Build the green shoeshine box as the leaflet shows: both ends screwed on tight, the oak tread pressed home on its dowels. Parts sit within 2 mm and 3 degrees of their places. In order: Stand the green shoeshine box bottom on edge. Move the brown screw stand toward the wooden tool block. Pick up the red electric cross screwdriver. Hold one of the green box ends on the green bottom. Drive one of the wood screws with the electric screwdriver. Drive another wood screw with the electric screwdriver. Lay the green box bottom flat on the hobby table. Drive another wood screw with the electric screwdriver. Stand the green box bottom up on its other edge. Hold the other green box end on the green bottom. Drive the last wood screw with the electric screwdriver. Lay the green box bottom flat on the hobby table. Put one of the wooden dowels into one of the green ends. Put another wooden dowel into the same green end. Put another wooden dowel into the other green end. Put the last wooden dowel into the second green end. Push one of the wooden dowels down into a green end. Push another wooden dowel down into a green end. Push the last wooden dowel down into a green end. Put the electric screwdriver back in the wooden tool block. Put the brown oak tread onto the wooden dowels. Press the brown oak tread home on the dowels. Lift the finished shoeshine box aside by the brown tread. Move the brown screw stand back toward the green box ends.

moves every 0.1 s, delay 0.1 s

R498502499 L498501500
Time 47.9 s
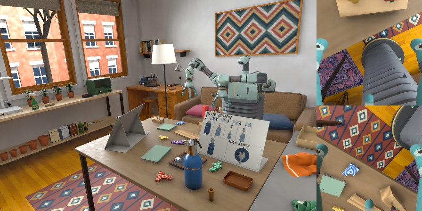C515 R572617758500600500579500439142t500418647i571541647m429541647e599542817 L628626672500600500421500561142t500582647i571459647m429459647e691568642

R499499500 L499499500
R498495500e505493507 L498494500e502491500
R498488500e505486506 L498487500e502483500
R498479499e505478506 L498479500e502475500
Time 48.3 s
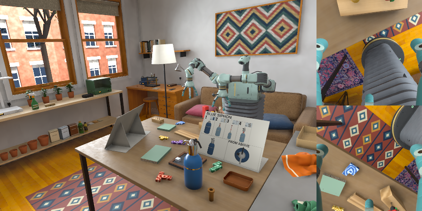C515 R573615758500600500579500439142t500418647i571541647m429541647e600540818 L628624672500600500421500561142t500582647i571459647m429459647e691566643

R498472499e507473506 L498473500e502470500
R498471499e507471506 L498471500e502469500
R498471499e507471506 L498471499e502468500
R498473499e506472506 L498473499e502469500
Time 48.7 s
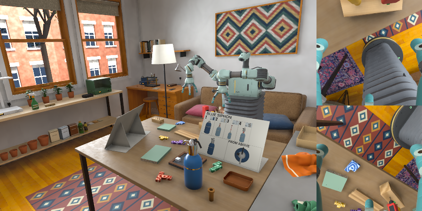C515 R573605758500600500579500439142t500418647i571541647m429541647e600531817 L628615672500600500421500561142t500582647i571459647m429459647e690557643

R498474499e506473507 L498474499e502470500
R498476500e505474507 L498476499e502472500
R498476500e505474507 L498476500e502472499
R498476500e505474507 L498475500e502471499
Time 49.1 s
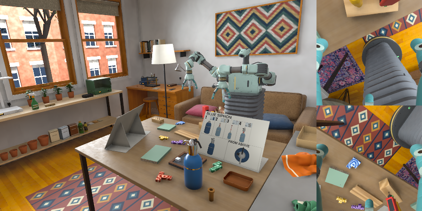C515 R572596758500600500579500439142t500418647i571541647m429541647e600522817 L628606672500600500421500561142t500582647i571459647m429459647e690548643

R498476499e505474507 L498475500e502471500
R498477499e505475507 L498476500e502472500
R498477499e505475507 L498477499e502472500
R498476499e505474508 L498476499e502472500
